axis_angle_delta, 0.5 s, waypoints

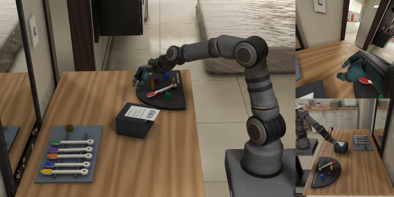R 506 -293 959, 53 27 -81, 46 -89 0, 9, tips 13 24 105, 13 55 105, 6 36 61. Base. Camera 402 1337 1852, 3 -86 -50, -100 -2 -3

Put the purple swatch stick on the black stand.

position: 13.3 16.8 0.0; rotation: -0.02 -0.01 -1.00 14.6; gripper: 1.0; thumb: 0.0 0.0 0.0; index: 0.0 0.0 0.0; middle: -0.1 0.1 0.1
base: 0.0 0.0 0.0
